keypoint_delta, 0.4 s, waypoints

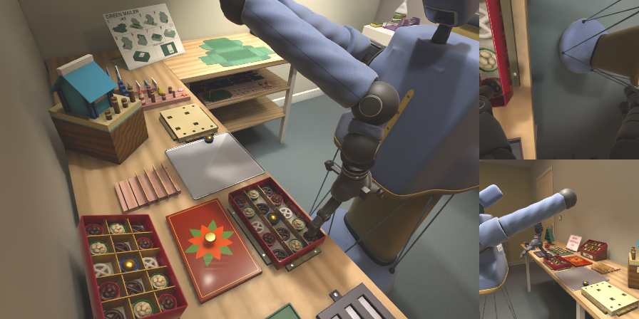R 328 619 506, 18 98 9, 85 -20 49, 152, tips 0 -119 156, 15 118 160, -15 118 160. Base. Camera 674, 3 65 76, 100 -5 0

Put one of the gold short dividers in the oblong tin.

R480486532501499500500498500t500499500i500500500m500500500 B499500500
